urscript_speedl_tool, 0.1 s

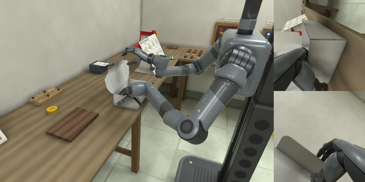R -57 361 1091, -82 50 27, -47 -87 16, 46, tips 17 17 124, 27 81 124, 6 79 124, -15 78 121. L -84 574 948, -67 71 22, -31 0 -95, 44, tips 16 -16 123, 26 -77 125, 6 -76 124, -15 -76 121. Base. Camera 1395, 1 47 88, 100 -2 0

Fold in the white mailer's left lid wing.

speedl(in_tool([0.003, 0.022, -0.098, 0.45, 0.02, 0.00]), a=5) # right
rq_move(136) # right
set_thumb([0.000, 0.000, 0.000]) # right
set_index([0.000, 0.000, 0.000]) # right
set_middle([0.000, 0.000, 0.000]) # right
set_ring([0.000, 0.000, 0.000]) # right
speedl(in_tool([-0.061, 0.002, -0.091, 0.00, 0.00, 0.00]), a=5) # left
rq_move(138) # left
set_thumb([0.000, 0.000, 0.000]) # left
set_index([0.000, 0.000, 0.000]) # left
set_middle([0.000, 0.000, 0.000]) # left
set_ring([0.000, 0.000, 0.000]) # left
set_base([0.000, 0.000, 0.00])
